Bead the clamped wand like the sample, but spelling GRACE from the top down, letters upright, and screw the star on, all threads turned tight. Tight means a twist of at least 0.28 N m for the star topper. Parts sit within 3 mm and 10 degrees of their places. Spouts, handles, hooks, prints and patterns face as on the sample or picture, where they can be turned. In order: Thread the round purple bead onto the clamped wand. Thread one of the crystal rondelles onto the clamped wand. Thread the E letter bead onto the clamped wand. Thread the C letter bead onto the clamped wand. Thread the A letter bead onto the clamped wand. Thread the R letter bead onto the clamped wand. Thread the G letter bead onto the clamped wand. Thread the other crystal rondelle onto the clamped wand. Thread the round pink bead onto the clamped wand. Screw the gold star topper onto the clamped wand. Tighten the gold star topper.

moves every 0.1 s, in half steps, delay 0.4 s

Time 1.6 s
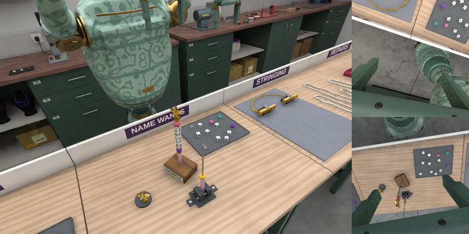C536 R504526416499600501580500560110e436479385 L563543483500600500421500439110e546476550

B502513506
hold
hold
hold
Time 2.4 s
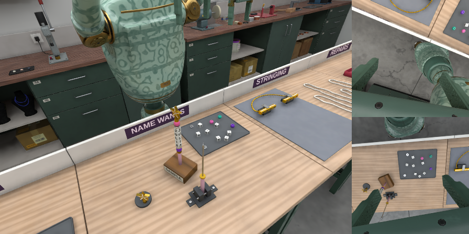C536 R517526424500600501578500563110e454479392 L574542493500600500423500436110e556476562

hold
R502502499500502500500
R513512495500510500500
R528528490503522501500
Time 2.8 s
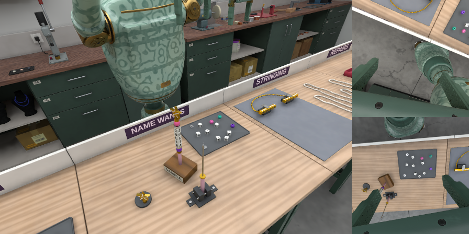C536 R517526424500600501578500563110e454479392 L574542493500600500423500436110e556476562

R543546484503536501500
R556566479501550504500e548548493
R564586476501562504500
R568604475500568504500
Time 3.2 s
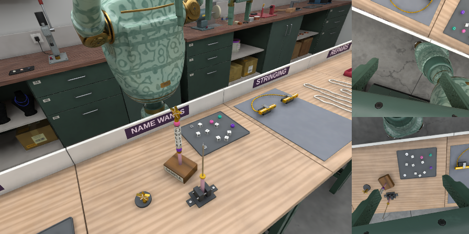C536 R520529423499600502583500556110e457481392 L574542493500600500423500436110e556476562

R568622477497574503500
R566634482495578504500e564592506
R559642487492580503500
R549644495491578503500
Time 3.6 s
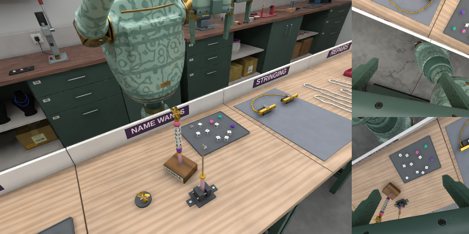C536 R534548418496600503599503514110e469493391 L574542493500600500423500436110e556476562

R537638501488572502500
R529628509487566500500
R520612514489558500500
R514594516490548497500
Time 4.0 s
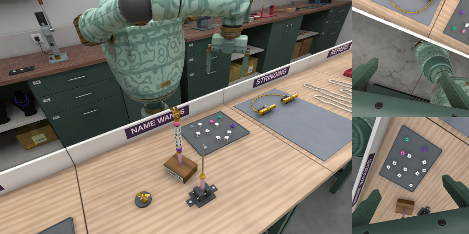C536 R547579415493600501589507456110e483514395 L574542493500600501423500436110e556476562

R507572514492536496500
R504550511495526498500
R503524508496514500500
R500508504
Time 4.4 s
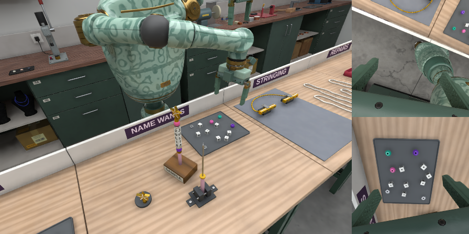C536 R551604418491600497562503421110e490530402 L574542493500600500423500436110e556476562

hold
hold
hold
hold
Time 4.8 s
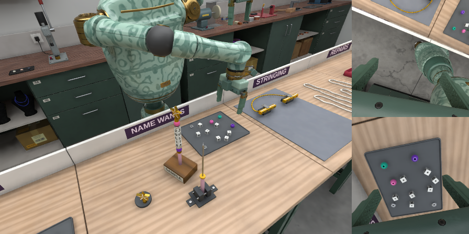C536 R552611420490599494551500414110e491534405 L574542493500600500423500436110e556476562

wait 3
R502502499503500497460
R504506499506500493460
R506516498510500486460
R510524498512500481460
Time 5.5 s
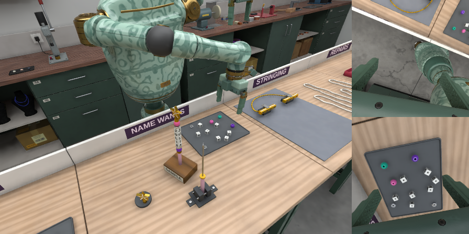C536 R552611420491599494551500414110e491534404 L574542493500600500423500436110e556476562

R512532498514502476460
R516538496519502470477
R518540496520500467500
R516540496518500468500
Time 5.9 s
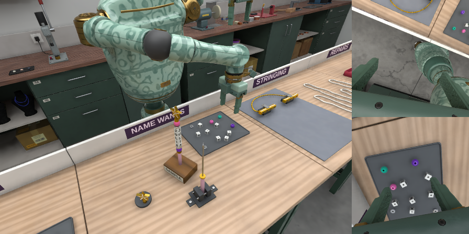C536 R553615419500600501551501414052e488538400 L574542493500600500423500436110e556476562

R515534499516500473500
R512528498513500478500e465552485
R508520497509502484500e473540491
R504512499507500489500
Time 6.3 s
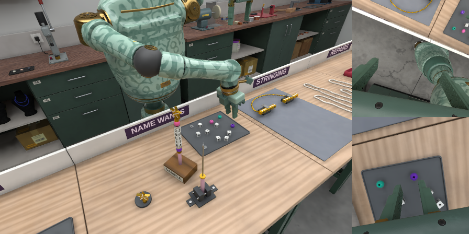C536 R557625419525595516551501414029e479549392 L574542493500600500423500436110e556476562

hold
hold
hold
R501510502
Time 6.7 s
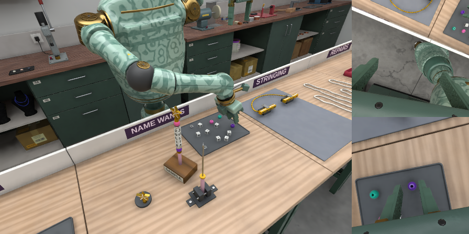C536 R559628418535591522551501414029e473557390 L574542493500600500423500436110e556476562

R501520502
R501528502
R499532503
R498526501
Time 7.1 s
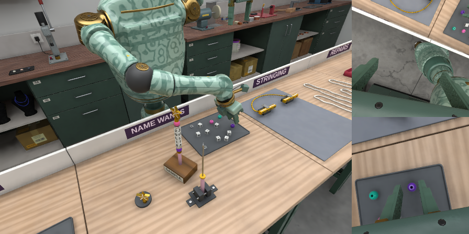C536 R559629418535591522551501414029e473558390 L574542493500600500423500436110e556476562

R500514500
hold
hold
R500500500499500498486
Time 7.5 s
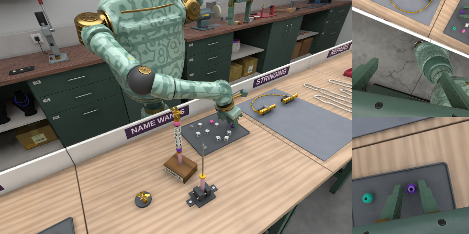C536 R559636419535591522551501414029e474561392 L574542493500600500423500436110e556476562

hold
hold
hold
R498500501500502500496
